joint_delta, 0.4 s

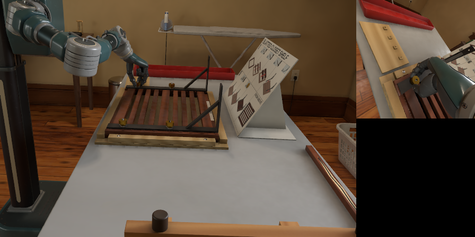R joints 74 43 -86 130 47 -68 54, 427 10 59, 0 1 -100, 80 60 0, 13, tips 5 34 122, 25 59 124, 8 66 126, -10 40 59, -21 40 54. Torso joints 617. Base. Camera 581 -1366 464, 2 93 -38, 100 0 5

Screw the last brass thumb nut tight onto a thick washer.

R497487504505477453557487t520524490i497491497m497481492r500501497l500501497 B500500500
